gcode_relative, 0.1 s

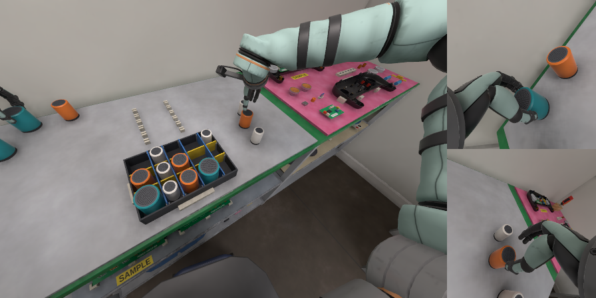R 598 -253 112, 0 0 -100, 71 -71 0, 52, tips 13 7 104, 18 71 106, 3 72 106. L 729 449 71, 0 0 -100, -100 -8 0, 47, tips 13 -9 104, 18 -69 105, 3 -69 105. Base. Head -17 38. Camera 219 -25 413, 56 -23 -79, -28 -96 8

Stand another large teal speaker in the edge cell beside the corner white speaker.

T1 G91 G1 X0.0 Y0.0 Z0.0 A0.0 B0.0 C0.0 S52.3
T2 G91 G1 X-0.3 Y-0.1 Z4.1 A0.0 B0.0 C0.0 S32.3
